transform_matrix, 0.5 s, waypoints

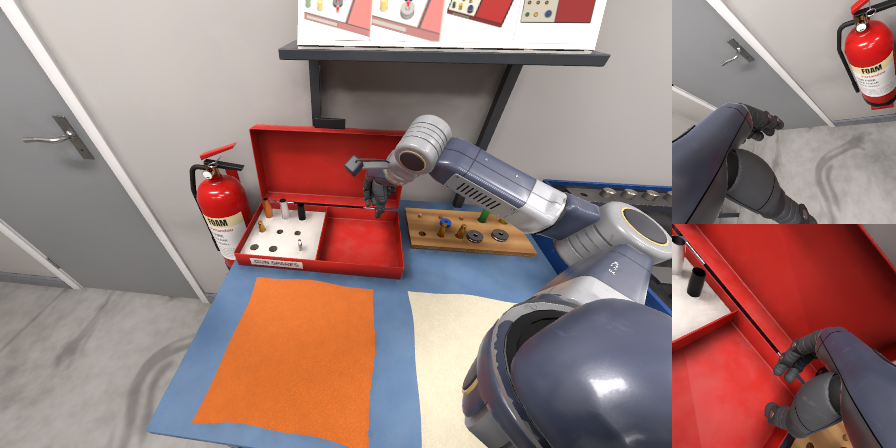R 505 -313 978, 0 0 -100, 98 -19 0, 30, tips 15 24 125, 24 69 125, 7 70 125, -10 40 66, -22 39 59. L 494 320 1178, 0 0 -100, -100 0 0, 96, tips 15 12 123, 21 -106 124, 4 -106 125, -13 -107 122, -28 -104 102. Base. Head -24 42. Camera 110 -34 1352, 68 -30 -67, -41 -91 0
right matrix: 0.193 0.981 0.004 0.505 0.981 -0.193 -0.001 -0.313 0.000 0.004 -1.000 0.978; gripper: 0.030; thumb: 0.015 0.024 0.125; index: 0.024 0.069 0.125; middle: 0.007 0.070 0.125; ring: -0.010 0.040 0.066; little: -0.022 0.039 0.059
left matrix: 0.000 -1.000 -0.003 0.494 -1.000 0.000 -0.001 0.320 0.001 0.003 -1.000 1.178; gripper: 0.096; thumb: 0.015 0.012 0.123; index: 0.021 -0.106 0.124; middle: 0.004 -0.106 0.125; ring: -0.013 -0.107 0.122; little: -0.028 -0.104 0.102
base: 0.000 0.000 0.000
head: -0.418 0.735

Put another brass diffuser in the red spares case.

right matrix: 0.096 0.995 0.000 0.441 0.995 -0.096 -0.006 -0.483 -0.006 0.001 -1.000 0.952; middle: 0.007 0.069 0.125; little: -0.021 0.039 0.059
left matrix: 0.000 -1.000 -0.003 0.495 -1.000 0.000 0.000 0.320 0.000 0.003 -1.000 1.178
